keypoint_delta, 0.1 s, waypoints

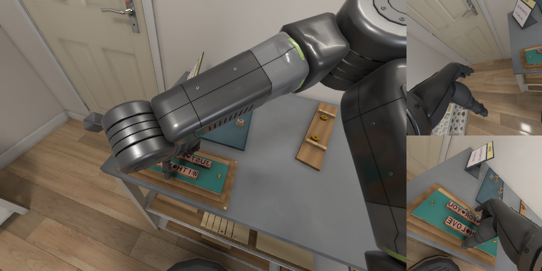R -50 349 230, 1 100 -1, 32 1 95, 63, tips 15 -7 124, 15 99 126, 7 43 74, -10 40 64, -21 39 59. L -380 129 114, 0 100 0, 20 0 -98, 96, tips 15 12 123, 21 -106 124, 4 -106 125, -13 -107 122, -28 -104 102. Base. Head -12 35. Camera 405, 4 75 66, 100 -5 0

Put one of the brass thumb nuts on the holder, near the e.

R500486499499500497501499506t500500500i500502500m500500500r500500502l500501499 L500500500499500500499500500 B501500500 E501499
